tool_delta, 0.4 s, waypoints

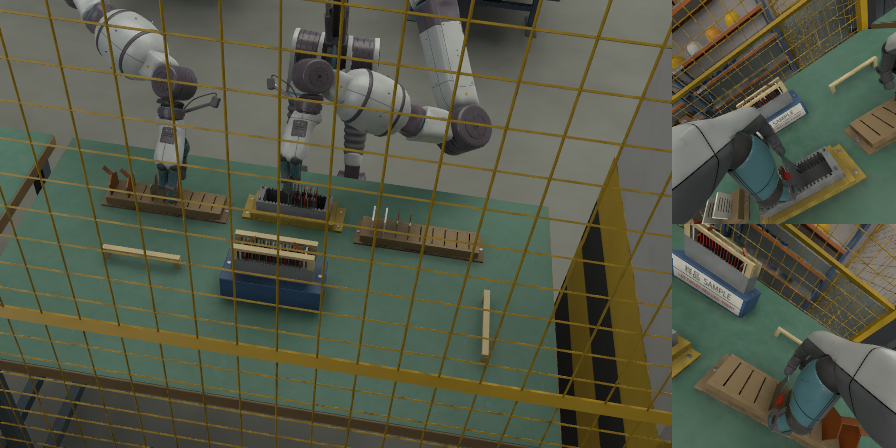R -314 1349 1434, 0 100 -1, -16 -1 -99, 43, tips 22 15 153, 22 101 155, 9 55 93. L -31 1297 1422, -1 100 0, 15 0 99, 29, tips 22 -24 153, 22 -91 154, 9 -55 80. Base. Camera 1420, 4 71 70, 100 -6 0

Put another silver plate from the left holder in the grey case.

R500500500500500500483t500513500i501488500m500500499 L500500505500500499485t501494499i501506499m500500500 B500500500
